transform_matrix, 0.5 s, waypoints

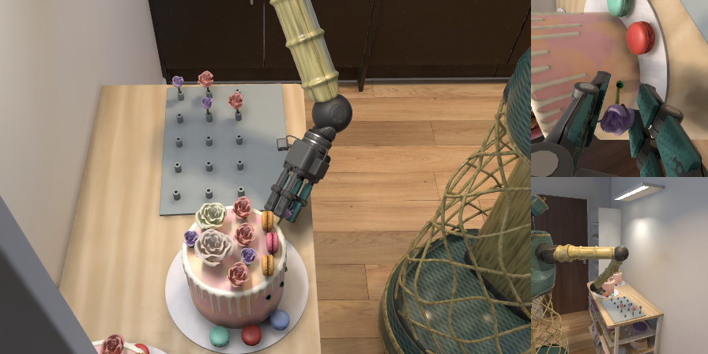R 563 -290 88, 78 31 -54, -61 19 -77, 31. Camera 1009 277 1169, -34 -49 -80, -82 58 0
matrix: 0.137 -0.607 0.783 0.563 -0.933 0.186 0.308 -0.290 -0.333 -0.773 -0.541 0.088; gripper: 0.031

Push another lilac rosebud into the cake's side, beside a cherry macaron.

matrix: 0.131 -0.608 0.783 0.582 -0.935 0.186 0.301 -0.284 -0.329 -0.772 -0.544 0.074
